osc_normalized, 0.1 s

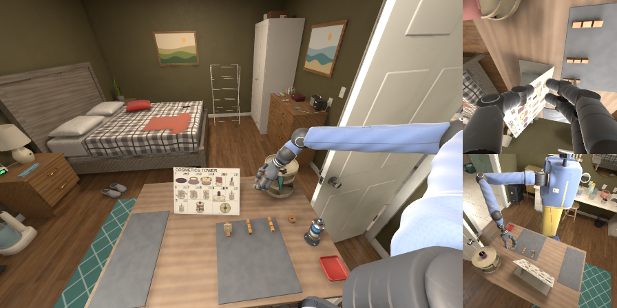R 672 -483 259, 34 33 -88, -88 45 -17, 20, tips 0 -22 176, 15 21 178, -15 21 178. Head -26 34. Camera 118 -66 920, 75 -35 -56, -43 -90 -2

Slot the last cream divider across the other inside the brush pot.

[-0.049, 0.125, -0.113, 0.116, -0.021, 0.025, 0.74, 0.000, 0.000, 0.000, 0.000, 0.000, 0.000, 0.000, 0.000, 0.000, 0.000, 0.000]
